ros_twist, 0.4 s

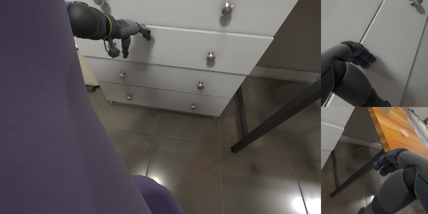R 524 45 276, 0 0 -100, 100 0 0, 83, tips 17 -11 104, 26 92 107, 7 92 107. L 415 484 91, 25 24 -94, -95 -11 -28, 83, tips 17 11 104, 26 -93 106, 7 -93 106. Camera 222 58 414, 31 44 -84, 82 -57 0

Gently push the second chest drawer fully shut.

right_twist: {linear: {x: 0.000, y: 0.000, z: 0.000}, angular: {x: 0.00, y: 0.00, z: 0.00}}
right_gripper: {position: 0.083}
right_thumb: {thumb_x: 0.000, thumb_y: 0.000, thumb_z: 0.000}
right_index: {index_x: 0.000, index_y: 0.000, index_z: 0.000}
right_middle: {middle_x: 0.000, middle_y: 0.000, middle_z: 0.000}
left_twist: {linear: {x: 0.017, y: 0.015, z: 0.002}, angular: {x: 0.00, y: 0.00, z: 0.00}}
left_gripper: {position: 0.083}
left_thumb: {thumb_x: 0.000, thumb_y: 0.000, thumb_z: 0.000}
left_index: {index_x: 0.000, index_y: 0.000, index_z: 0.000}
left_middle: {middle_x: 0.000, middle_y: 0.011, middle_z: 0.006}
